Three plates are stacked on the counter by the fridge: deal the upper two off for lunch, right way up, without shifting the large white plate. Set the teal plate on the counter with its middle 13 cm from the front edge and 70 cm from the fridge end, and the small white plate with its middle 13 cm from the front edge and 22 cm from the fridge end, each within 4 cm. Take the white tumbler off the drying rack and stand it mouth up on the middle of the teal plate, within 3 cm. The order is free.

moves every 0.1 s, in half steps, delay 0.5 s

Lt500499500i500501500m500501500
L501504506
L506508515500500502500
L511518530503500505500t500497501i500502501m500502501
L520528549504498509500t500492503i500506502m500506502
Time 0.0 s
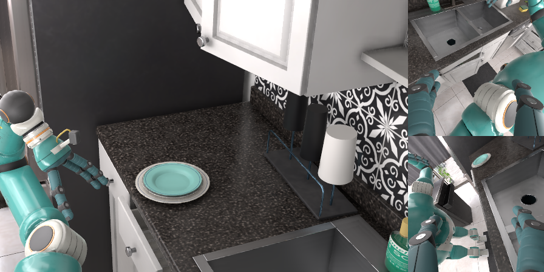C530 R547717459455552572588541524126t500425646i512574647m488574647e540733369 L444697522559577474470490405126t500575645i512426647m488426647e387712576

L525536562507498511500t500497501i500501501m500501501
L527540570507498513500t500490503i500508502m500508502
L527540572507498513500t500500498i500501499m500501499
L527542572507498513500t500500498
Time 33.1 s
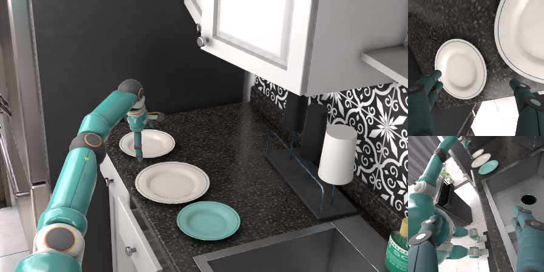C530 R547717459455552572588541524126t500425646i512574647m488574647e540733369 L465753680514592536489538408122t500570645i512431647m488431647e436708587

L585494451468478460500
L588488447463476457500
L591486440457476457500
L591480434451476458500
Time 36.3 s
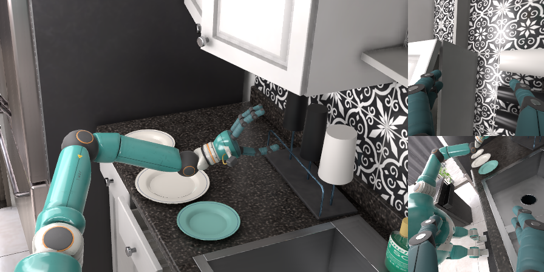C530 R547717459455552572588541524126t500425646i512574647m488574647e540733369 L552705614590459513541591506122t500570645i512431647m488431647e430705587

L502542483436508499500
L500538484442508499500
L500532484448506498500
L500528484454504498500
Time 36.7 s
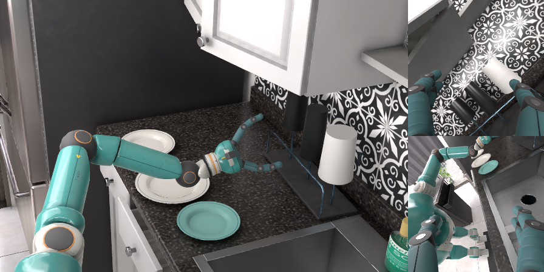C530 R547717459455552572588541524126t500425646i512574647m488574647e540733369 L553713612592471526540573444122t500570645i512431647m488431647e430705587

L500526484461502499500
L499522488469502499500
L500516490477502499500
L499510494484502500500
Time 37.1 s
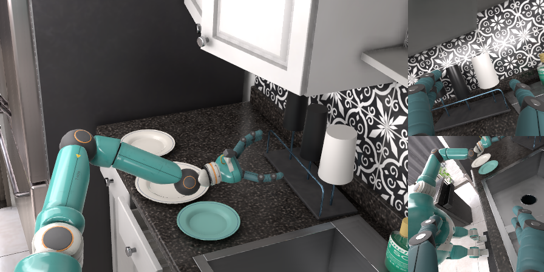C530 R547717459455552572588541524126t500425646i512574647m488574647e540733369 L553722609593483532536535414122t500570645i512431647m488431647e429705587

L499506496490500500500
hold
hold
hold
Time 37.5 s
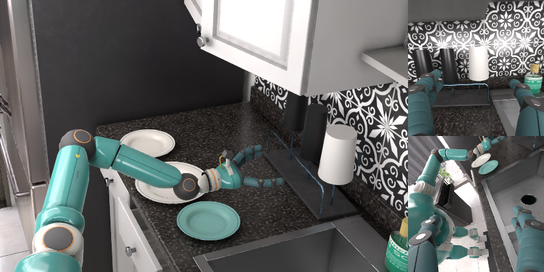C530 R547717459455552572588541524126t500425646i512574647m488574647e540733369 L553728606594492534534508406122t500570645i512431647m488431647e429705587

L509500502i500501500
L520502506t500498500i500502500m500502500
L538504514t500495501i500503501m500502501e541500499
L554506518t500497500i500503500m500502500e557500497
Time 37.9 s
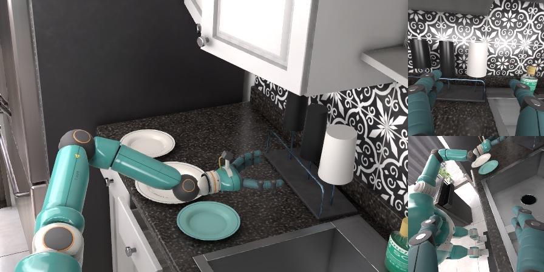C530 R547717459455552572588541524126t500425646i512574647m488574647e540733369 L553730605594495534534500406122t500570645i512431647m488431647e429705587

L564504520t500498500m500501500e565504495
L567508521t500495502i500505501m500504501e566508493
L569508523t500499500i500499500m500500499
L569508523t500498500i500503500m500502500
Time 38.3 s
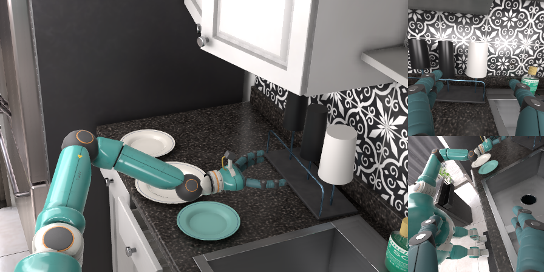C530 R547717459455552572588541524126t500425646i512574647m488574647e540733369 L556730606594495534534500406120t500569646i512432647m488432647e431705587

L569508523t500500499i500502499m500500499
L567508523t500498499i500503499m500504499
L567506523t500497499i500502499
L567508523t500497500i500503500m500504500
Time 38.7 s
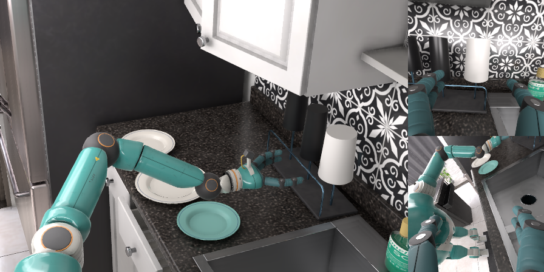C530 R547717459455552572588541524126t500425646i512574647m488574647e540733369 L570731610594495534534500406112t500565647i512436647m488434648e444706586

L565506522500500500500t500500501m500501500
L558506519t500496501i500505501m500505501e566534466
L542506515t500501500i500501500m500501500
L527502510t500495501i500505501m500505501
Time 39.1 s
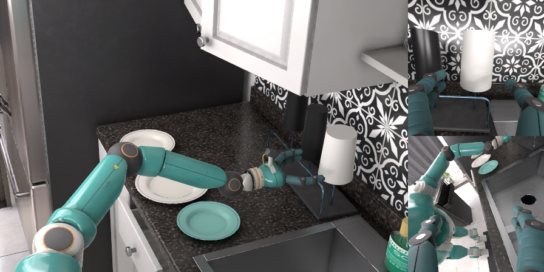C530 R547717459455552572588541524126t500425646i512574647m488574647e540733369 L585733615594495534534500406108t500563646i512439647m488437647e459711583

L510502508t500500499i500499500m500501500
Lt500497500i500502500m500503500
Lt500501499i500498499m500499499
L500498500t500498499i500503499m500502499
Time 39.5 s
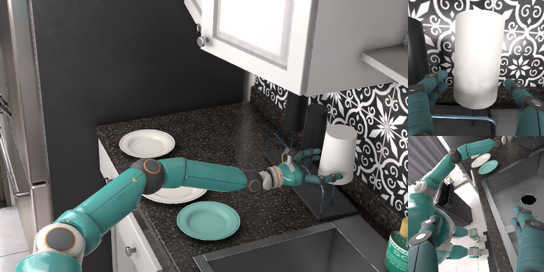C530 R547717459455552572588541524126t500425646i512574647m488574647e540733369 L598734619594495533533500406101t500560646i512442647m488441647e473719577

Lt500489500i500511500m500510500
Lt500488500i500512500m500512500
Lt500490500i500513500m500512500
Lt500498500i500502500m500503500
Lt500492501i500505501m500506501
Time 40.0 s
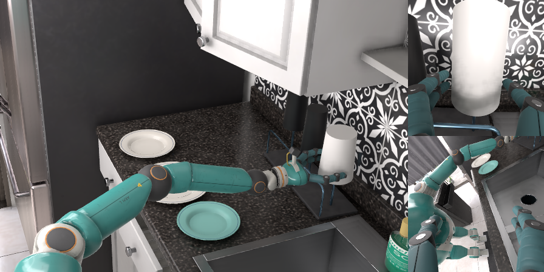C530 R547717459455552572588541524126t500425646i512574647m488574647e540733369 L601735620594495533533500406098t500558646i512444647m488443647e478722574

Lt500486501i500508501m500509501
Li500508500
Lt500485500i500512500m500512500
Lt500485499
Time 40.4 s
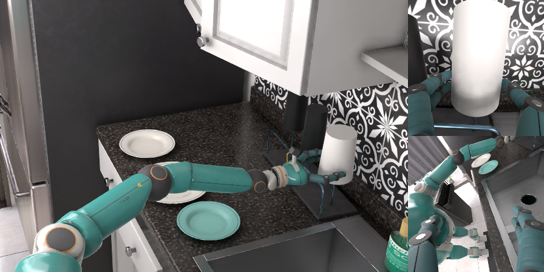C530 R547717459455552572588541524126t500425646i512574647m488574647e540733369 L601734620594494533533500406086t500554646i512451646m488450646e478722574

hold
L500498500
L500490498502500500500
L499478496
L497458495505500497500
L496440493509500496500
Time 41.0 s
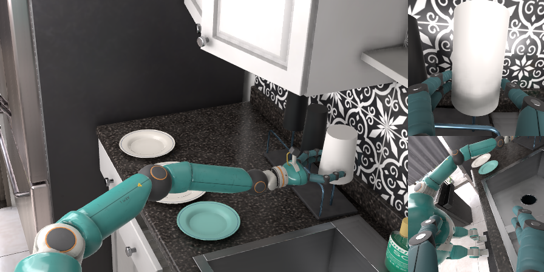C530 R547717459455552572588541524126t500425646i512574647m488574647e540733369 L601734620594494533533500406084t500552646i512452647m488450647e478722574

L496430491511500495500
L493428487513500495500
L492430483519500492500e488466503
L491436478524500488500
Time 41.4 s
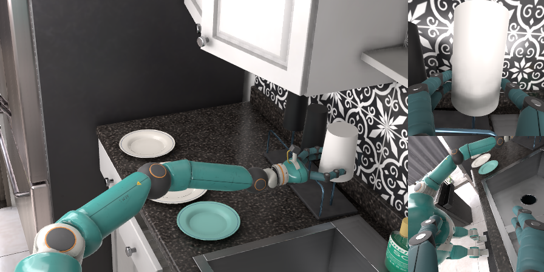C530 R547717459455552572588541524126t500425646i512574647m488574647e540733369 L600731620594494533533501406084t500552646i512452647m488450647e477720574

L487444472527500485500
L484452469529500485500
L481466461531500484500
L479480454532500486500
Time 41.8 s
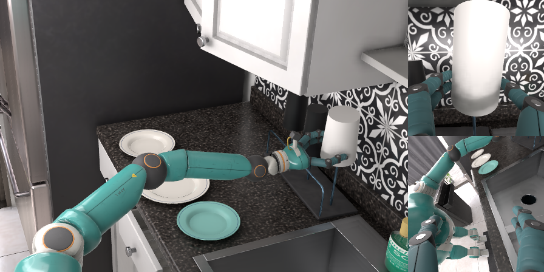C530 R547717459455552572588541524126t500425646i512574647m488574647e540733369 L599716618594487532534509406084t500552646i512452647m488450647e475714575

L477494454534500486500
L472504457536500487500
L462512470542498494500e474496512
L453514484549496501500
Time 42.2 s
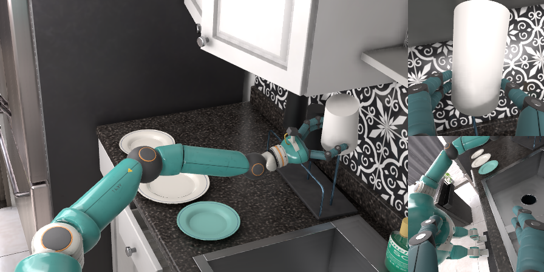C530 R547717459455552572588541524126t500425646i512574647m488574647e540733369 L596704611591471528536525410084t500552646i512452647m488450647e472710576

L445516492555494506500
L440522500557492507500
L439520502558492509500
L439520502558490509500
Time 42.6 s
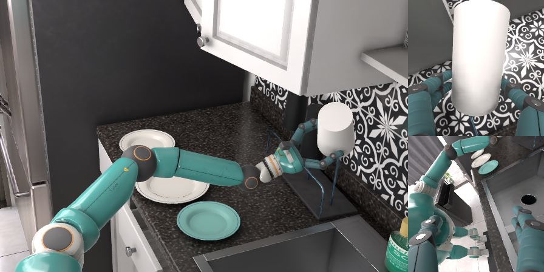C530 R547717459455552572588541524126t500425646i512574647m488574647e540733369 L590703602588457519539543419084t500552646i512452647m488450647e468710579

L439518502560490509500
L439520502560492511500e445482509
L439520502560492511500e440484508
L438518500558490509500
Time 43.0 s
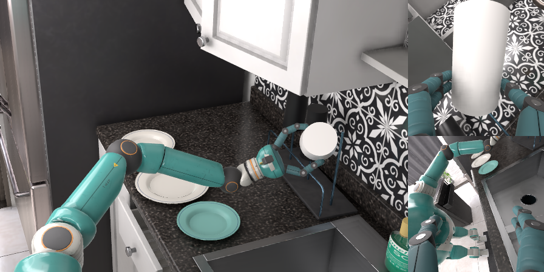C530 R547717459455552572588541524126t500425646i512574647m488574647e540733369 L578707600589455506540574446084t500552646i512452647m488450647e458709583

L437520502558490509500
L437520502560490509500
L439518502558492509500
L438518500558492511500
